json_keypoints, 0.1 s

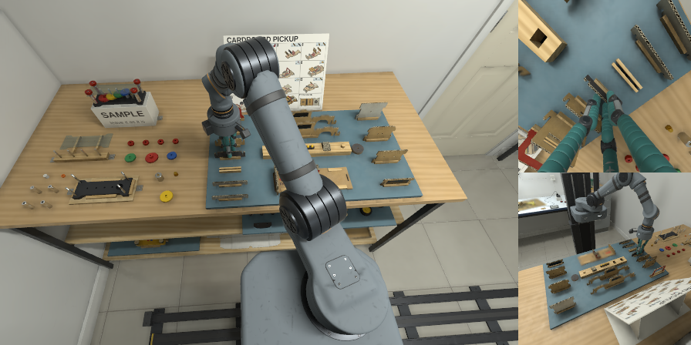R 578 241 53, 0 0 -100, -100 0 0, 15. Base. Camera 10 165 775, 54 -3 -84, -6 -100 0
{"arm": {"points": [577.7, 240.6, 173.2, 595.7, 241.0, 53.2, 560.4, 240.9, 53.1]}, "base": [0.0, 0.0, 0.000]}

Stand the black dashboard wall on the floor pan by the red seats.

{"arm": {"points": [577.6, 240.5, 173.5, 591.7, 240.9, 53.6, 564.4, 240.9, 53.5]}}
